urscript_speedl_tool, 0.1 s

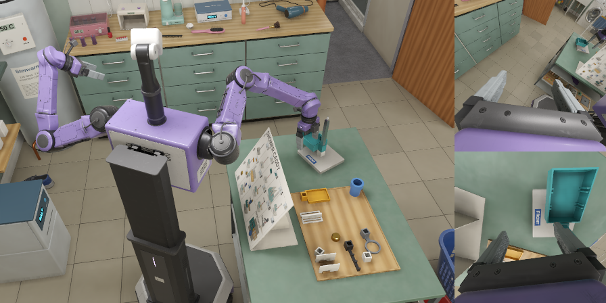R 326 1279 1342, 6 100 -7, 75 0 66, 93. L -602 1001 1518, 69 62 39, 56 -10 -82, 94. Base. Camera 1419, -2 70 71, 100 3 0

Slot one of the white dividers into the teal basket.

speedl(in_tool([-0.146, -0.177, -0.012, 0.00, 0.25, -0.42]), a=5) # right
rq_move(3) # right
speedl(in_tool([0.000, 0.000, 0.000, 0.00, 0.00, 0.00]), a=5) # left
rq_move(0) # left
set_base([0.000, 0.000, 0.00])
